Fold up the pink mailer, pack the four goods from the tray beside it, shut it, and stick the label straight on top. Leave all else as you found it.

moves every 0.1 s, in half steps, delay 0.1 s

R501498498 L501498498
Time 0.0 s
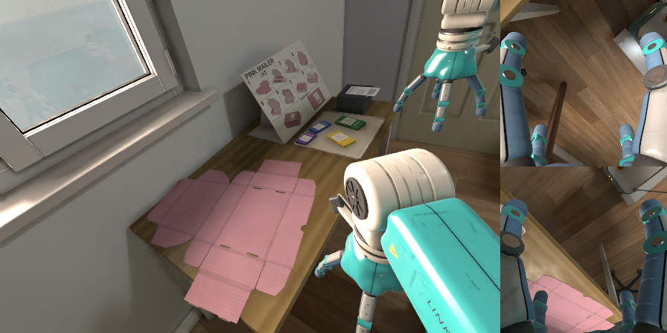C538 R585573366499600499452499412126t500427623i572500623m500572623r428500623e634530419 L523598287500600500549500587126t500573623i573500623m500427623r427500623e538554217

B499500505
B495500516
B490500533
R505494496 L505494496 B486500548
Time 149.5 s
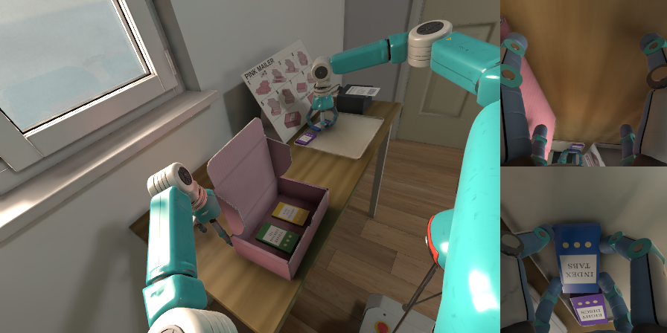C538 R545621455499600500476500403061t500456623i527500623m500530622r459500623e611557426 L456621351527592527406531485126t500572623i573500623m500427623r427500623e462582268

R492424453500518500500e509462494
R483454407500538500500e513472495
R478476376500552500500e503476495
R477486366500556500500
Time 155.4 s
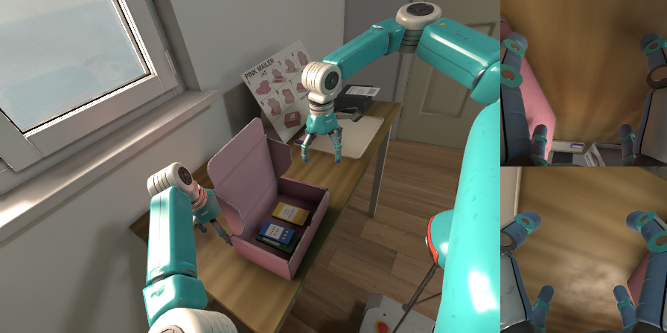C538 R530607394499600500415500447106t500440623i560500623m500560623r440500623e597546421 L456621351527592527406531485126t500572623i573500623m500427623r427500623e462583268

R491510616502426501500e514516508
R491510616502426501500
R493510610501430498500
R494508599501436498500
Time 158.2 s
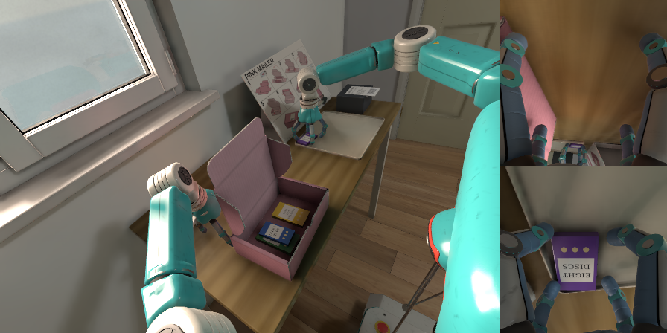C538 R529625440498600501497501400070t500454623i538500623m500537623r452500622e601560425 L456621351527592527406531485126t500572623i573500623m500427623r427500623e462582268

Ri495500500m500495500
Ri495500500m500495500
Ri495500500m500495500
Ri495500500m500495500
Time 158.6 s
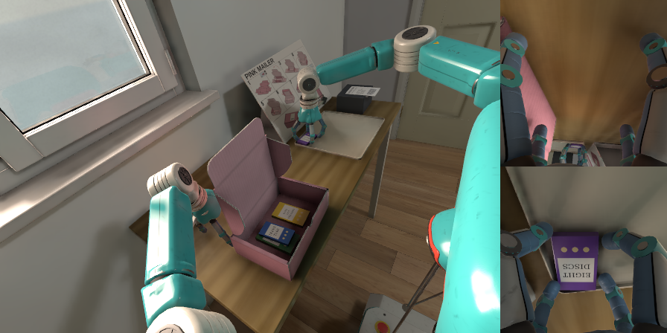C538 R529626440498600501497501400065t500453623i532500623m500532623r453500622e601560425 L456621351527592527406531485126t500572623i573500623m500427623r427500623e462582268

Ri495500500m500495500
Ri495500500m500495500
Rt500504500i512500500m500516500r505500501
R506504499t500505500i520500499m500520499r506500501
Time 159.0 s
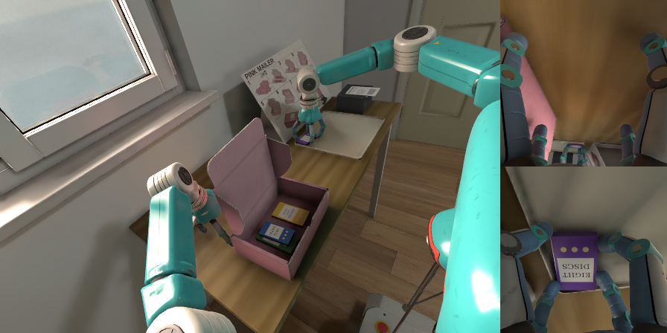C538 R529626440498600501497501400062t500453623i527500624m500528624r452500622e601560425 L456621351527592527406531485126t500572623i573500623m500427623r427500623e462582268

R508504499t500506501i519500499r507500502
R508504499t500505500i508500499m500506499r508500501
R510506500t500504500i501500500r509500501
R508506499t500503499i494500500m500494500r506500500
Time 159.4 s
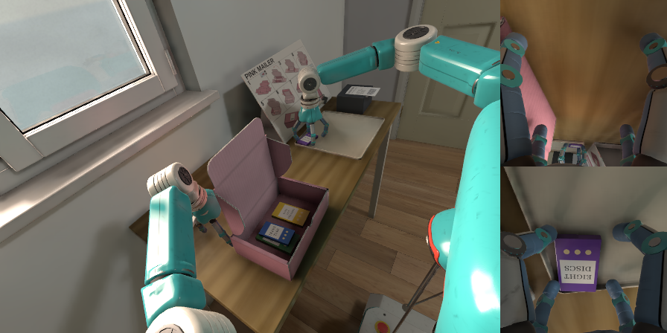C538 R530625440497600501497501400074t500458623i545500623m500545623r452500623e601560425 L456621351527592527406531485126t500572623i573500623m500427623r427500623e462582268

Rt500505499i489500499m500490499r511500499
R506508499r510500499
Rt500506499i492500499m500493499r509500499
R501496498t500504500i496500500m500496500
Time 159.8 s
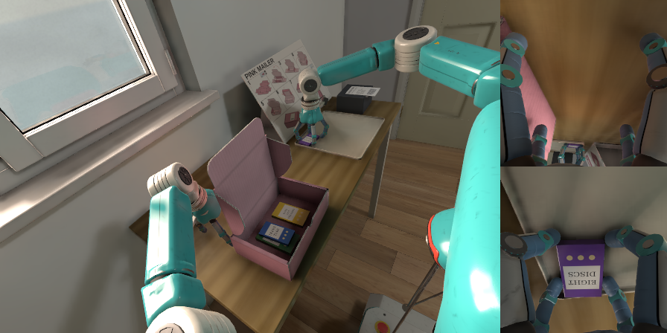C538 R531627440499600500497500400063t500462623i536500622m500538622r459500622e602560425 L456621351527592527406531485126t500572623i573500623m500427623r427500623e462582268

Rt500503500i499500500m500497500r503500500
Rt500503500i498500500m500496500r504500500
Rt500507499i492500499m500490499r510500499
Rt500511498i487500497m500485497r515500498
Rt500512497i486500496m500484496r516500497
Ri490500497r517500496
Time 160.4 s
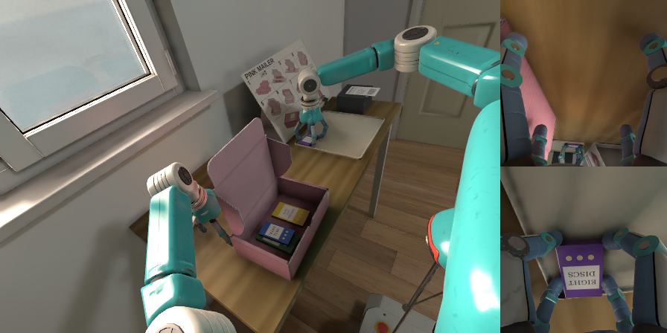C538 R531627440499600500497500400057t500464623i531500622m500535623r460500623e601560425 L456621351527592527406531485126t500572623i573500623m500427623r427500623e462582268

Ri493500498
Rm499486496r518500496
Rm499486496
Rm499486496
R501494498m498486496
R501480498m498486496
R501460498m498486496
